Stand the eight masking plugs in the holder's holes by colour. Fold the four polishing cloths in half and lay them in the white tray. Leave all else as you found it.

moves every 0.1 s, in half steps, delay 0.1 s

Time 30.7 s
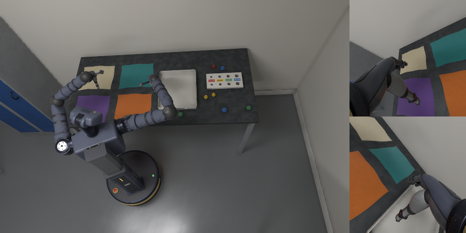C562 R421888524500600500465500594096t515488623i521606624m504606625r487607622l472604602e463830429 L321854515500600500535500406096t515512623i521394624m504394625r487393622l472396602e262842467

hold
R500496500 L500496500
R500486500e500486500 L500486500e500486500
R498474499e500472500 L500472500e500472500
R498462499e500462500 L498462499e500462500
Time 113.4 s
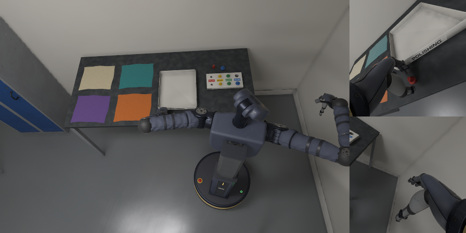C562 R701851441500600500527500596096t515488623i521606624m504606625r487607622l472604602e678793340 L443924472500600500505500400041t514481625i524426626m507425626r490460566l479461560e430813401

hold
Lt501495500i500505500m500505500
Lt501494500m500506500
Li500506500m500506500
Lt500495500i500506500m500506500
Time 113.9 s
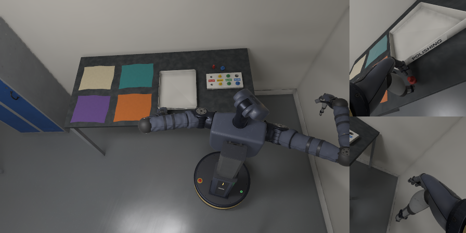C562 R701851441500600500527500596096t515488623i521606624m504606625r487607622l472604602e678793340 L443924472500600500505500400029t515476625i524431626m507431626r490460566l479461560e430813401

Lt500495500i500506500m500506500
Lt500495500i500506500m500506500
Lt500495500i500506500m500506500
Lt500495500i500506500m500506500
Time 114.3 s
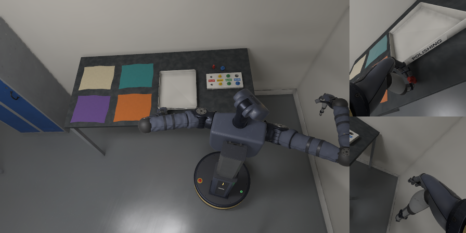C562 R701851441500600500527500596096t515488623i521606624m504606625r487607622l472604602e678793340 L443924472500600500505500400016t515470625i524439626m507439626r490460566l479461560e430813401

Lt500495500i500506500m500506500
Lt500494500i500506500m500506500
Lt500494500i500506500m500506500
Lt500498499i500502499m500502499
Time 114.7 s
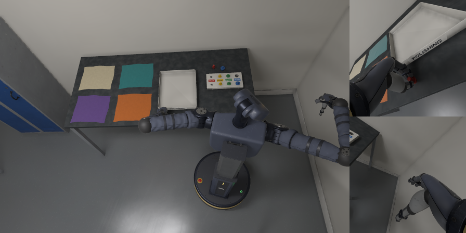C562 R701851441500600500527500596096t515488623i521606624m504606625r487607622l472604602e678793340 L443924472500600500505500400007t515466625i524444626m507444626r490460566l479461560e430813401

Lt500492497i499504498m499503497r500500499l500500499
Lt501487495i498505497m499505496r500500497l500500497
Lt501484494i498507497m499507496l501500497
Lm500507497r500500497
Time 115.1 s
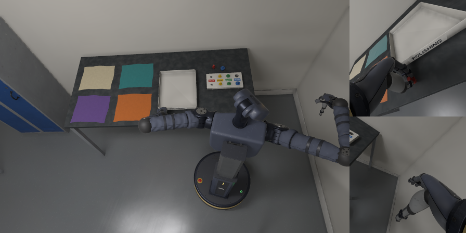C562 R701851441500600500527500596096t515488623i521606624m504606625r487607622l472604602e678793340 L443924472500600500505500400005t515465624i524444625m506444625r490460564l479461557e430813401

Lt501486495r500500497l501499497
Lr500500497
Lr500500497l500500498
Lr500500497l500500498
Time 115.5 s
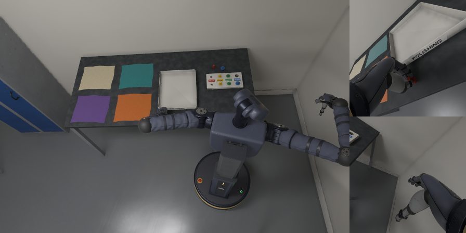C562 R701851441500600500527500596096t515488623i521606624m504606625r487607622l472604602e678793340 L443924472500600500505500400005t515464624i524444625m507444625r490460561l479460554e430813401

L500494500
L500486500
L500476500i498508497r500499498l500499498
L501468498
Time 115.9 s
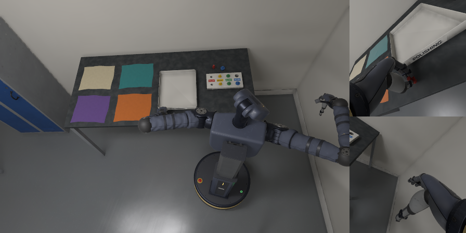C562 R701851441500600500527500596096t515488623i521606624m504606625r487607622l472604602e678793340 L443920472500600500505500400005t515464624i524444625m507444625r490460558l479460552e430810401

L504456501
L508448506t502487496r499499499l500499499
L512450510500502500500
L518458512501504498500
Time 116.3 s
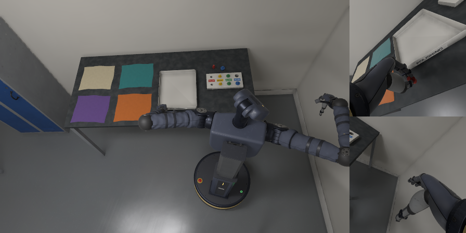C562 R701851441500600500527500596096t515488623i521606624m504606625r487607622l472604602e678793340 L445911473500600500505500400005t515465624i524445625m507444625r490459557l478459551e433800401

L523474516501506498500r500498499
L526492522500508500500
L534500528500508500500
L544502534500508500500
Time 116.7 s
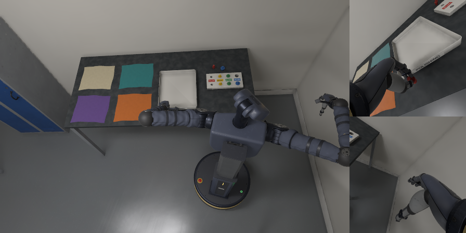C562 R701851441500600500527500596096t515488623i521606624m504606625r487607622l472604602e678793340 L451907478500600500499500400005t516465624i524445625m507445625r490457556l478459551e433798406

L555500540500510500500
L561500545500510500500
L566500549500510500500
L572500554500510500500
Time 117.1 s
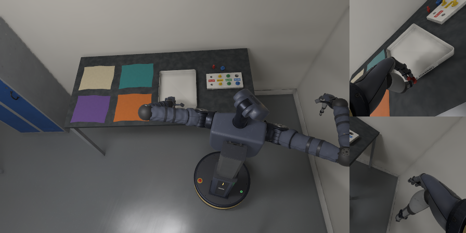C562 R701851441500600500527500596096t515488623i521606624m504606625r487607622l472604602e678793340 L466907489500600500491500400005t516465624i524445625m507445625r490457556l478459551e431800418

L577500558500508500500
L580500561501508498500
L583498563501510498500
L584498564502510501500
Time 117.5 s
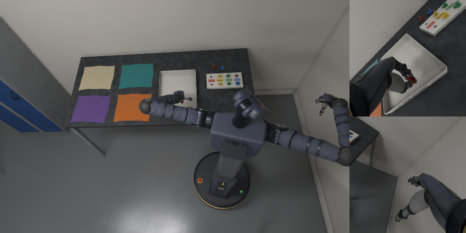C562 R701851441500600500527500596096t515488623i521606624m504606625r487607622l472604602e678793340 L483907503500600500484500401005t516465624i524445625m507445625r490457556l478459551e430811432

L586500566502510501500
L586500566500508500500
L586498566500508500500
L586498566501510498500
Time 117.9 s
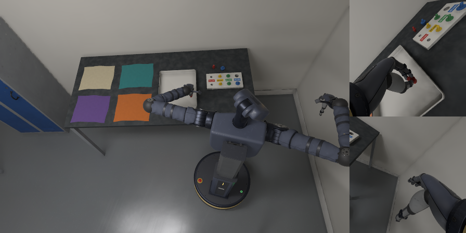C562 R701851441500600500527500596096t515488623i521606624m504606625r487607622l472604602e678793340 L500907516500600500478500402005t516465624i524445625m506444625r490457556l478459551e433834446

L583500563503510500500
L581500559502510501500
L578498556500510500500
L572498554501508498500
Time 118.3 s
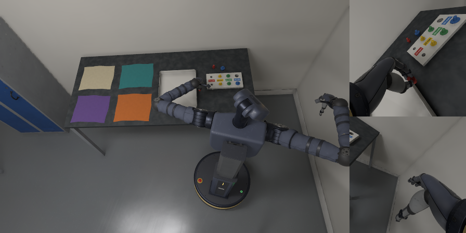C562 R701851441500600500527500596096t515488623i521606624m504606625r487607622l472604602e678793340 L518907529500600499471499404005t516465624i524445625m507444625r490457556l478459551e444853459

L566500549503508500500
L560500544502510501500
L551500539500510500500
L544500534501508498500
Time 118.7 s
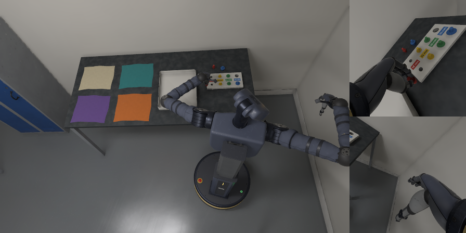C562 R701851441500600500527500596096t515488623i521606624m504606625r487607622l472604602e678793340 L531907539500600500464500407005t516465624i524445625m507444625r490457556l478459551e456860469

L535500526501508498500
L527500520502508501500
L519506515502506501500
L515514513t500487496
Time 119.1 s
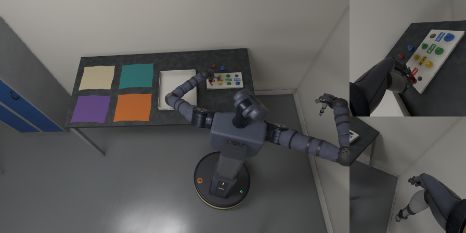C562 R701851441500600500527500596096t515488623i521606624m504606625r487607622l472604602e678793340 L537908544500600500459500409005t516465624i524445625m507444625r490457556l478459551e462863474

L512526510501502498500
L511532506
L505526504
L502518501500500500500e503500503
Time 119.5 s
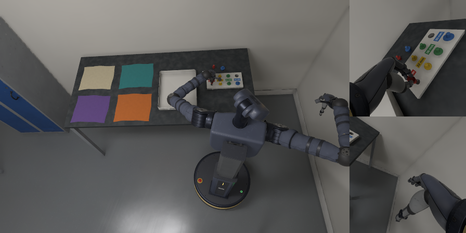C562 R701851441500600500527500596096t515488623i521606624m504606625r487607622l472604602e678793340 L540914546500600500458500409005t515465624i524445625m507444625r490457556l478459551e465865474

hold
hold
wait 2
L500500500
hold
